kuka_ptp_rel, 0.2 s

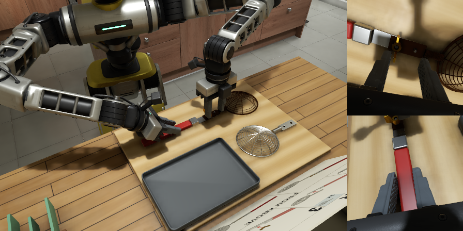R joints 94 22 -108 94 -44 35 -58, 409 99 892, -15 75 -64, 98 20 1, 23. L joints 116 56 -117 116 -79 79 -107, 394 235 906, 0 0 -100, -30 95 0, 40. Torso joints 339. Base. Camera 952 -34 1468, -71 18 -69, 29 96 -5

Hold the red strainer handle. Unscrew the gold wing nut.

R: PTP_REL {A1 0.06, A2 -0.17, A3 -0.05, A4 -0.08, A5 -0.03, A6 -0.03, A7 0.13}
R: GRIP(0.2)
L: PTP_REL {A1 -0.32, A2 -1.36, A3 0.75, A4 1.89, A5 0.26, A6 -0.44, A7 2.76}
